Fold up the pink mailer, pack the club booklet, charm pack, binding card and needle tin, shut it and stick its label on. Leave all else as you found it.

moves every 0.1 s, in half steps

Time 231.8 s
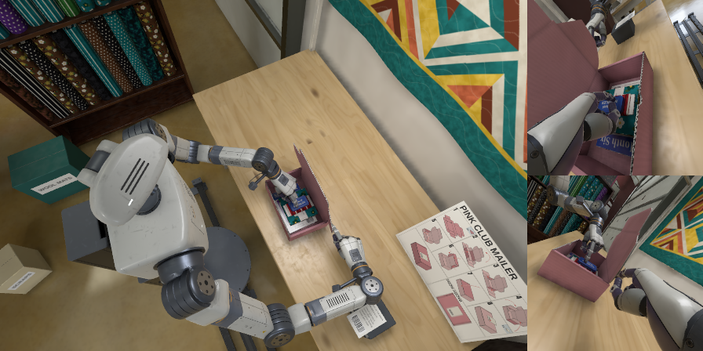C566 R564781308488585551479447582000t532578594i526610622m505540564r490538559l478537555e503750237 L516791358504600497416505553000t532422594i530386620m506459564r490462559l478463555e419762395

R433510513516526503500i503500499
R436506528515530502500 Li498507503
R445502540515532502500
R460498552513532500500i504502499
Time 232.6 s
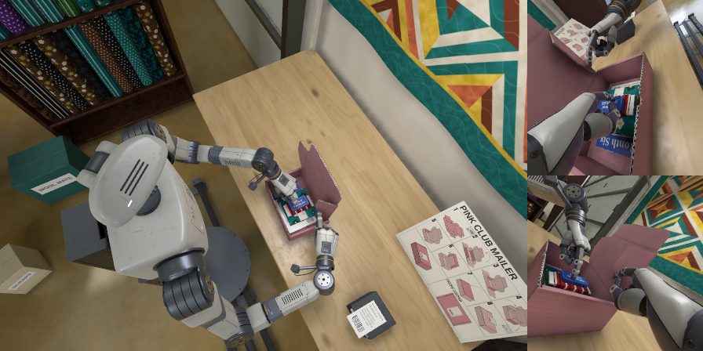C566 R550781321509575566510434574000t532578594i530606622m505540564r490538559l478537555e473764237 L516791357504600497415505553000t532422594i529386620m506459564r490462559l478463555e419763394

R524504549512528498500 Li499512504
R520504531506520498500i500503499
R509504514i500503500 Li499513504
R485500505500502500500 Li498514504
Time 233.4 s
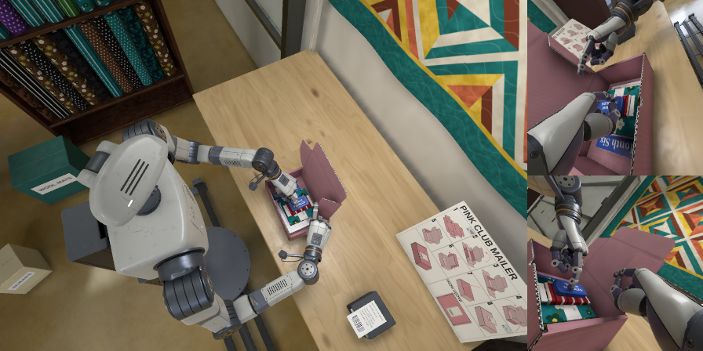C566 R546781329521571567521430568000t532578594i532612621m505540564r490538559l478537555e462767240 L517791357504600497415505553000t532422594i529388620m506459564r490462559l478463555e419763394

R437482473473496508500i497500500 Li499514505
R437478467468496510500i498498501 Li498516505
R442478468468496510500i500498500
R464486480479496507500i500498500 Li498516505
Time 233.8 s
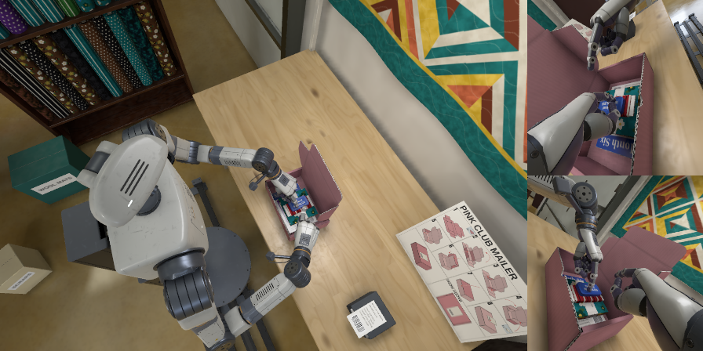C566 R532777323515584552523446581000t532578594i529612621m505540564r490538559l478537555e459764229 L517791357504600497415505553000t532422594i529388621m506459564r490462559l478463555e419763394

Ri500498500 Li498516505
R502502499499500503500 Li498517505
hold
Li498517505
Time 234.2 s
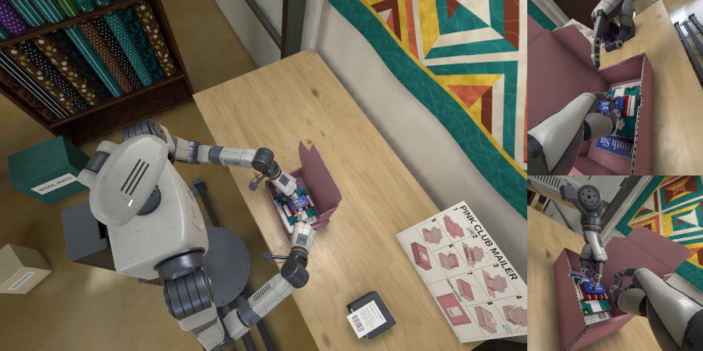C566 R530776322514587548523450583000t532578594i529610621m505540564r490538559l478537555e459763228 L517791357504600497415505553000t532422594i529389621m506459564r490462559l478463555e419763394

Li498517505
Li498518505
R503500503
R504502505
hold
Li498518504
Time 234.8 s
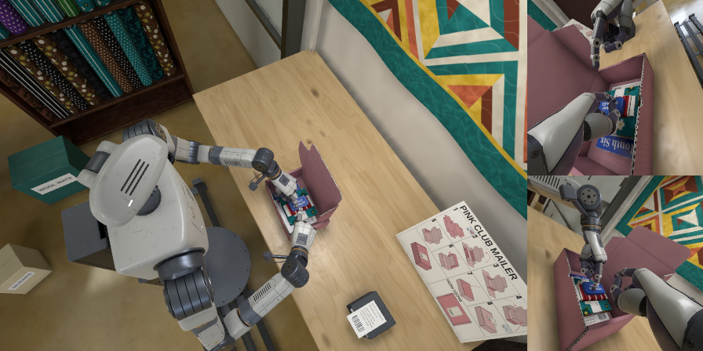C566 R530776322513587548523450583000t532578594i529610621m505540564r490538559l478537555e459763228 L517791357504600497415506553000t532422594i529389621m506459564r490462559l478463555e419763394

hold
Li498519504
hold
L494504506
L492468507i498519505
L486440521504504505500i498519505
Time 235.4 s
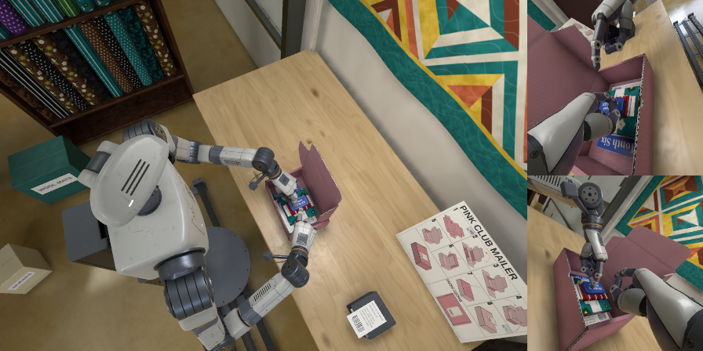C566 R530776322513587548523450583000t532578594i529610621m505540564r490538559l478537555e459763228 L516789357502600498415503553000t532422594i528401624m506459564r490462559l478463555e420762395

L477428547496510495500i500504501e485482540
R497498503492498502500 L460444573490516487500i501491499
R495496510478496505500 L449462593484518482500i501486497
R493494517467496508500 L446476603481520479500i501488497
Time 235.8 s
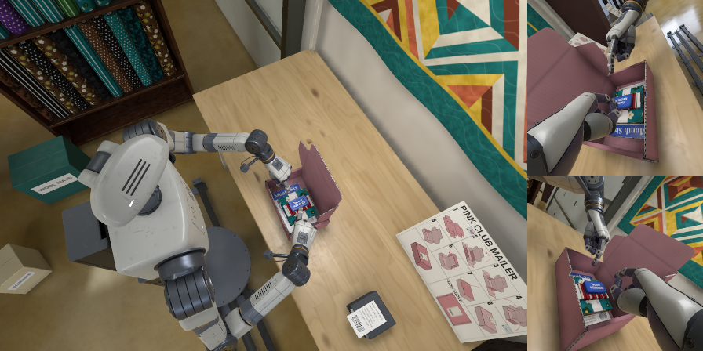C566 R530776323511589544523455586000t532578594i529610621m505540564r490538559l478537555e461763229 L510777369509599492421512560000t532422594i528399624m506459564r490462559l478463555e412758405

R495494518463496509500 L447480606480520477500i501491497e411460557
R493496519461496510500 L449480606480520477500e421462541
R493498519461496510500 L450478603480520477500e436468528
R494506523461498510500 L472486605484518482500
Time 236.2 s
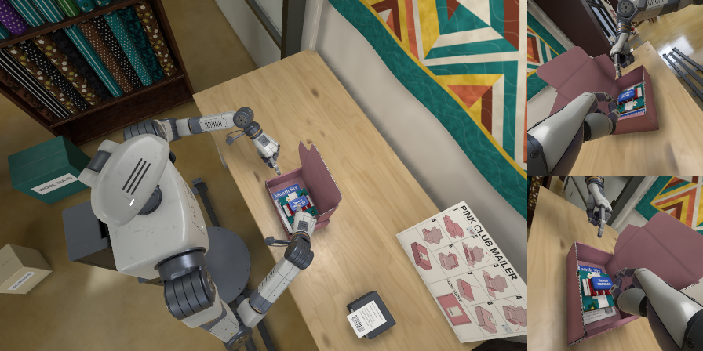C566 R528776325505598520522480595000t532578594i529610621m505540564r490538559l478537555e473763235 L500773389522595477433532567000t532422594i529391622m506459564r490462559l478463555e396750414

R496520528463498509500 L508502606491514490500
R499540530471498507500 L540512609497510497500
R503558529484498503500 L555516609500508500500
R502562518 L562516598501508502500
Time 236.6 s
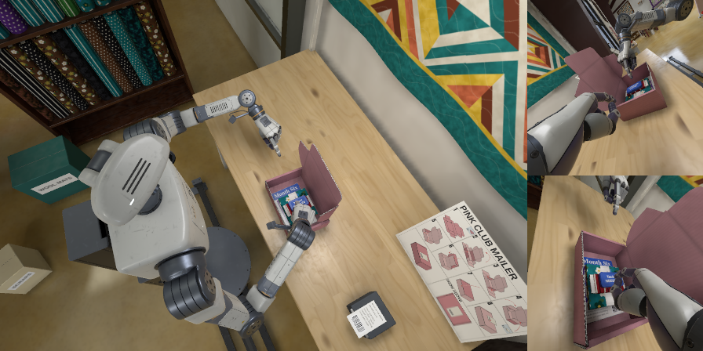C566 R528783330500600500522500598000t532578594i529610621m505540564r490538559l478537555e481763244 L505774410525592471440538571000t532422594i529391622m506459564r490462559l478463555e404747419

R499552509 L573514586501510502500
R498542501e481506500 L589514563501510502500
R499538498e481506500 L604514537500510500500
R501532497 L601516500499514498500
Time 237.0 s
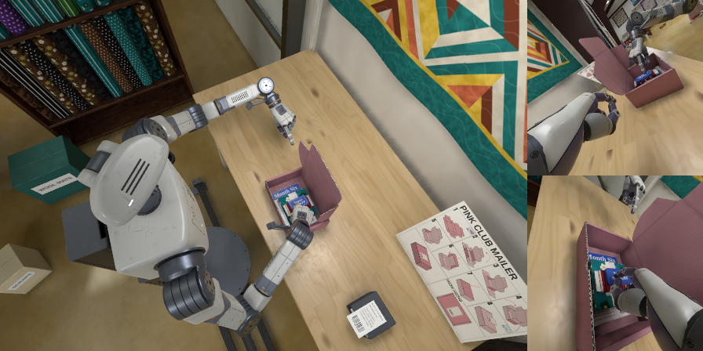C566 R527790331501600502522498598000t532578594i529611620m505540564r490538559l478537555e477764244 L521776423522592469445539574000t532422594i529391622m506459564r490462559l478463555e428742422

R499530498496500501500 L581518464494518495500
Ri499498501 L551522442494520495500
Ri499495503 L524520436494514495500
Ri499494503 L495514449492508496500
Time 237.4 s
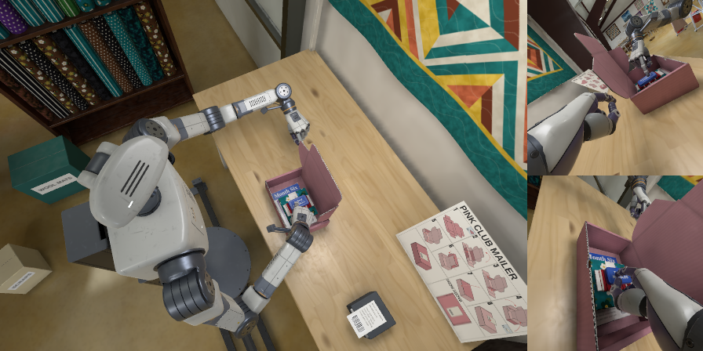C566 R528791331501600505522495598000t532578594i530615619m505540564r490538559l478537555e476765243 L532779413521590463456543579000t532422594i529391622m506459564r490462559l478463555e443741417

Ri499493504 L468512466488504495500
L453512477485498492500
Ri499492503 L448514474484490490500
Ri499493503 L448516462484482490500
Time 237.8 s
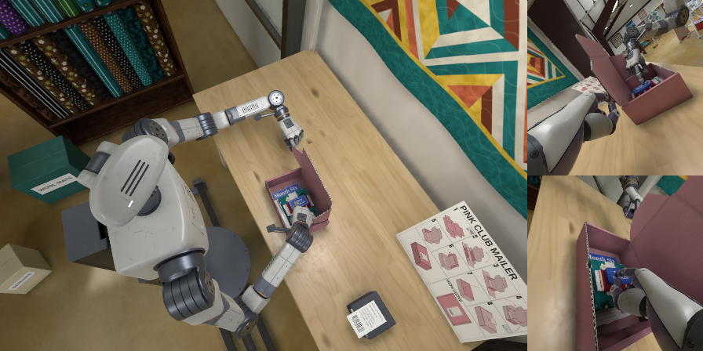C566 R528791331501600505522495597000t532578594i530615620m505540564r490538559l478537555e476765243 L526781407525587457458550576000t532422594i527390622m506459564r490462559l478463555e433748414

Ri499493503 L455512449485476492500
Ri498491504 L466508439487472492500i503498499
Ri498489504 L484504434489468491500i504497499
L501500435491468490500i505496498
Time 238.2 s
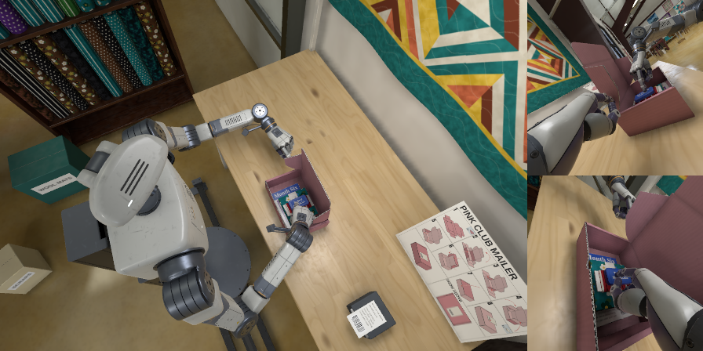C566 R527791332501600506522494597000t532578594i529614620m505540564r490538559l478537555e476765243 L518782396539580455447559561000t532422594i525392622m506459564r490462559l478463555e415757406

Ri499488504 L518498438491468490500i505496498
L532496448491468490500i505496498
L541498458491468490500i504497499
Ri499488504 L549500468493470490500
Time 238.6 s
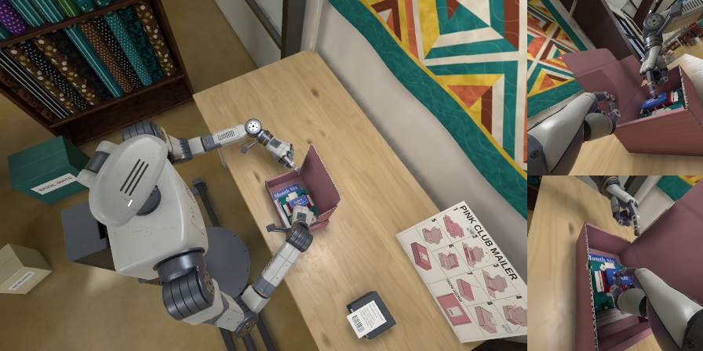C566 R527791332501600506522494597000t532578594i529613620m505540564r490538559l478537555e476765243 L522781387552576460440566546000t532422594i530392621m506459564r490462559l478463555e408763394

L552504478495470491500i501497499
Ri499487504 L545504488496476493500i501496499
Ri499486504 L526504496i500497499
Ri499485504 L506502492e494500494
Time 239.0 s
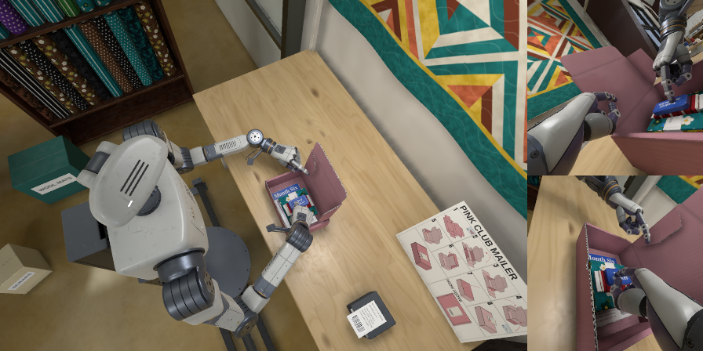C566 R527791332501600506522494597000t532578594i529613620m505540564r490538559l478537555e476765243 L531781383562571467437571533000t532422594i533389621m506459564r490462559l478463555e410766386

L487500479500498500500i499498499e477500494
L471498467i498499500
L463496461501500504500i498500500
Ri498485505 L456490466505502511500i497501501
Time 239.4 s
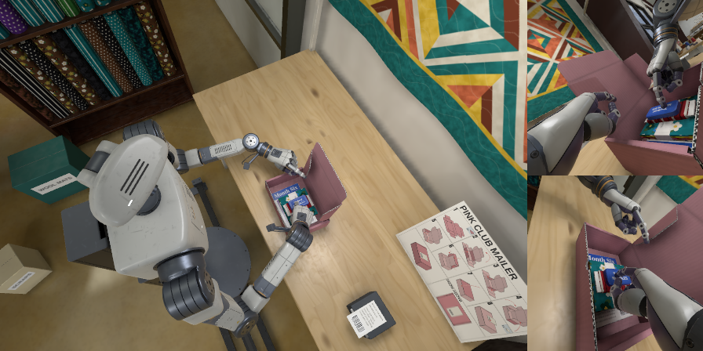C566 R528791332501600506522494597000t532578594i529612620m505540564r490538559l478537555e476765244 L526781377562571468437570533000t532422594i531388621m506459564r490462559l478463555e404766384

L446484473511504522500i497501500
L435480478515504529500i498501500
Ri498484505 L433478479516504531500i499501500e454484527
Ri498483505 L447482483512504526500
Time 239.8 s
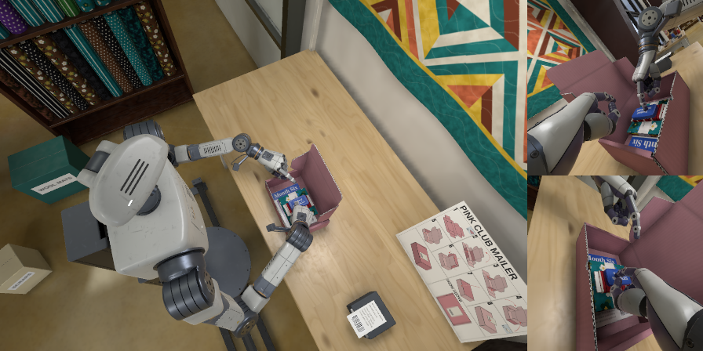C566 R527791332501600506522494597000t532578594i529612620m505540564r490538559l478537555e476765244 L513777373549583473428556540000t532422594i528389621m506459564r490462559l478463555e394763389

Ri498482505 L472492492507502515500
Ri498482506
hold
Ri498481506
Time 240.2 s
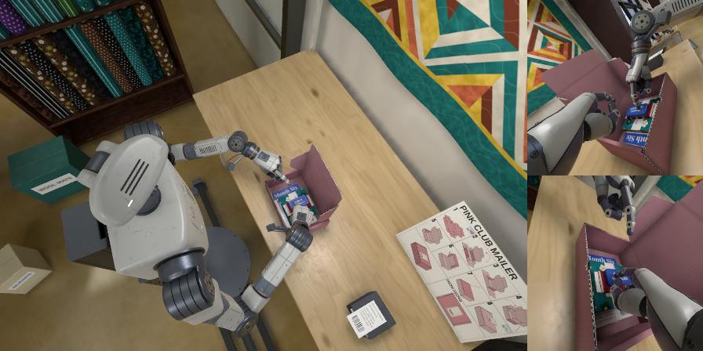C566 R527791332501600506522494597000t532578594i529611621m505540564r490538559l478537555e476765244 L509776371544586476425550542000t532422594i528390621m506459564r490462559l478463555e392762390

hold
Ri498482505
L506502500
L508502500
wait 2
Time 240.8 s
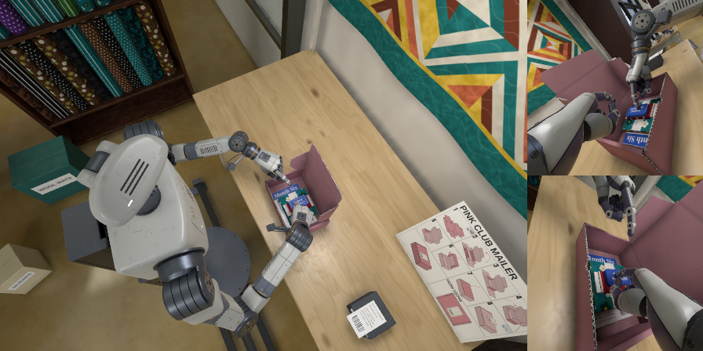C566 R528791332501600506522494597000t532578594i529611621m505540564r490538559l478537555e476765244 L510776371544586475425550542000t532422594i528390621m506459564r490462559l478463555e393763390

hold
R500488492 L489494531504512505500
R500450492i498481505 L473488561507524510500
R498416494 L465482582510530513500
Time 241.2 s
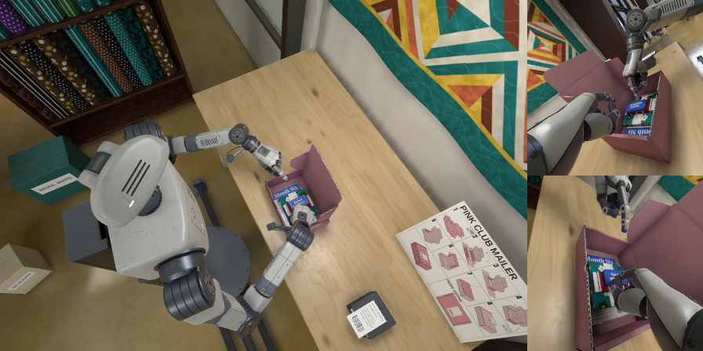C566 R527785331500600502522498598000t532578594i527594626m505540564r490538559l478537555e478764244 L506775378538589474427546551000t532422594i528390621m506459564r490462559l478463555e393760397

R491400497i501505498 L462484581510532513500e509456583
R479392486i502514496 L461482577511532515500e515456575
R471394475i502515496 L465482570510530513500
R468394470 L479488546507518508500
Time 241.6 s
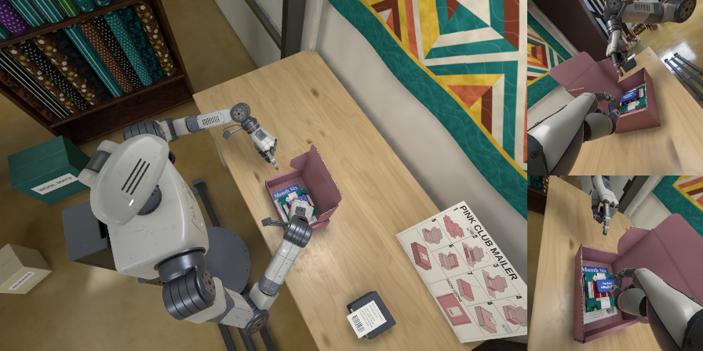C566 R523765328501600500522499598000t532578594i529608622m505540564r490538559l478537555e485762246 L499772393525594475436535568000t532422594i528390621m506459564r490462559l478463555e395751412

R466402473i500504499e533490517 L492496521503508503500
R476434482
hold
R497496499
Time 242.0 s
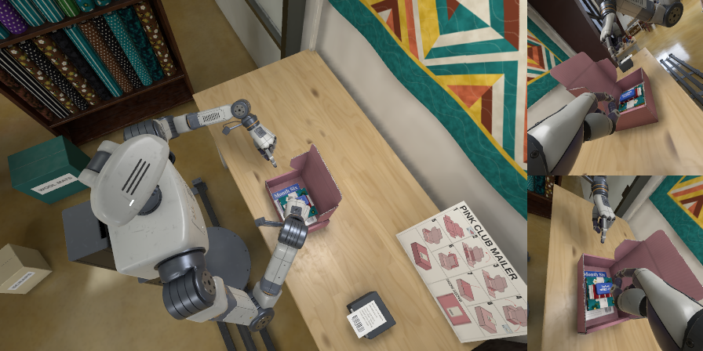C566 R519754325500600500522500598000t532578594i529610622m505540564r490538559l478537555e489761248 L498771394523594475437534569000t532422594i528390621m506459564r490462559l478463555e395750415

hold
hold
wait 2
R498500501 L497498499
L496498499
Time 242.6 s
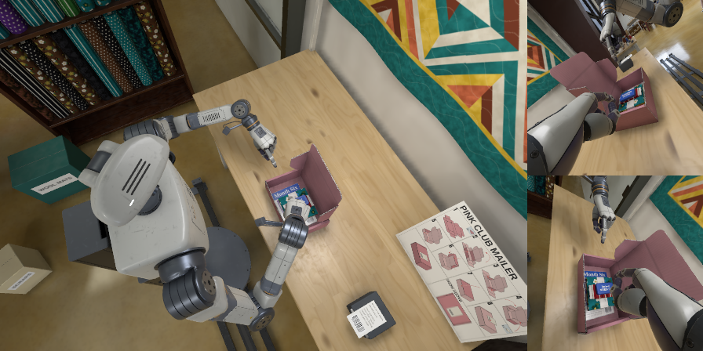C566 R519754325500600500522500598000t532578594i529610622m505540564r490538559l478537555e489761248 L498771394523594475437534569000t532422594i528390621m506459564r490462559l478463555e395750415

hold
R499500498
hold
hold
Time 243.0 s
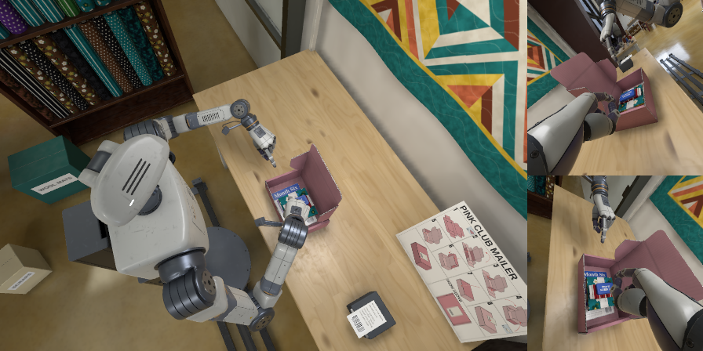C566 R519753325500600500522500598000t532578594i529610622m505540564r490538559l478537555e489761248 L498771394523594475437534569000t532422594i528390621m506459564r490462559l478463555e395750415

Lt500502502m500501500
Lt499516516i498502502m500502512r500502504l500500501
Lt494547531i495503502m499490540r499501529l502505511
Lt488574528i494504503m499459557r497474557l500494540
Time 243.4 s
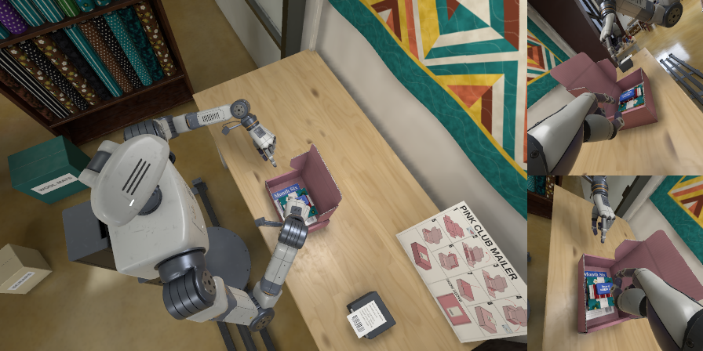C566 R519753325500600500522500598000t532578594i529610622m505540564r490538559l478537555e489761248 L498771394523594475437534569009t530449618i525392623m506459591r490467576l479467562e395750415

Lt486571513i495503502m498436546r497437557l496460552
Lt488548499m499444521r498436533l493434536
Lt493523496l496442509
Lm500489499r500483498l496467493
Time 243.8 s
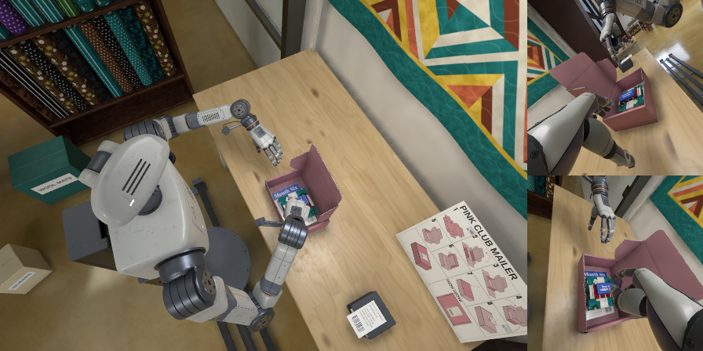C566 R519753325500600500522500598000t532578594i529610622m505540564r490538559l478537555e489761248 L498771394523594475437534569096t516510624i521395624m504396625r488401623l473404606e395750415

Lt499504499r500490498
Ll499494497
Rt500498502 Ll500498499
Rt499484516i498499501m500498512r500498504l500500501
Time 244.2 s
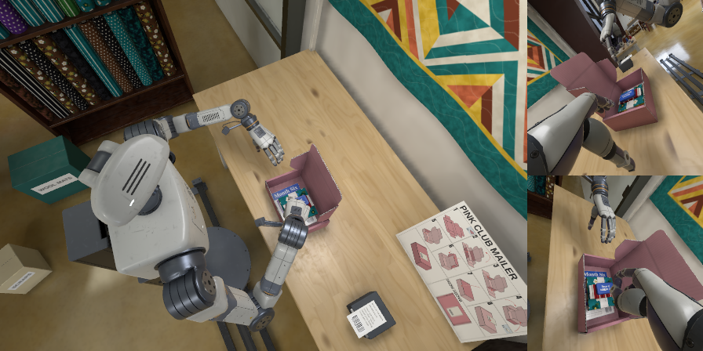C566 R519753325500600500522500598000t532577595i529610622m505540564r490537559l478537555e489761248 L498771394523594475437534569096t515512623i521395625m504394625r487393621l472395602e395750415

Rt494453531i495498502m500510540r500496524l502495511
Rt488426528i493496502m499541557r497525556l499506540
Rt486429514m499565546r496564557l495540552
Rt488452499m499556521r498565536l492570534
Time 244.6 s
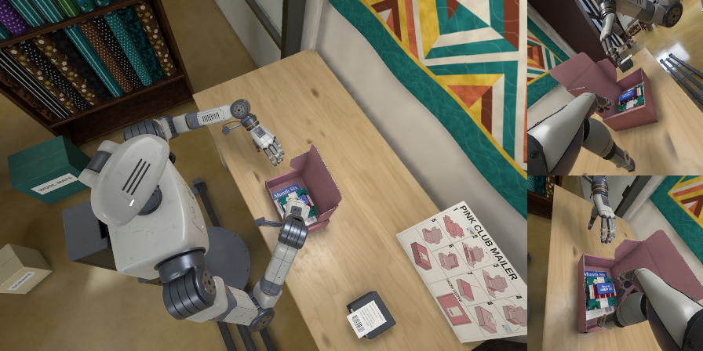C566 R519754325500600500522500598079t520503627i522606624m504587626r487575622l476556605e489761248 L498771394523594475437534569096t515512623i521395625m504394625r487393621l472396602e395750415

Rt493477496r500543508l496557510
Rm500511499r501518498
Rt499496499r500510498l500510496
Rm500502500l499506497
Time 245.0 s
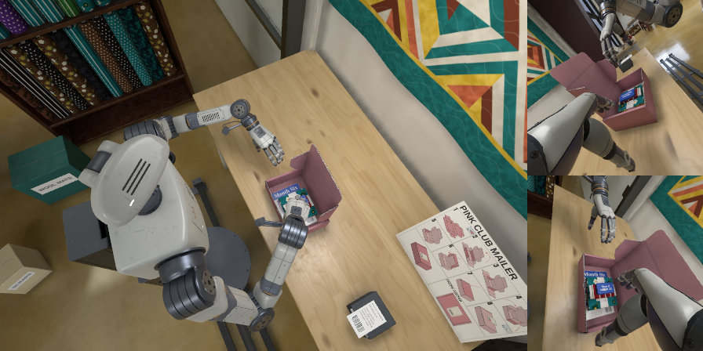C566 R519753325500600500522500598096t515488623i521606624m504606625r488605622l473601604e489761248 L498771394523594475437534569096t515512623i521395625m504394625r487393621l472396602e395750415

hold
R501494504 L500502494501498502500
R507460517500494500500e557470507 L501508464501486504500
R512420532500488500500e609438512 L501514429501472504500
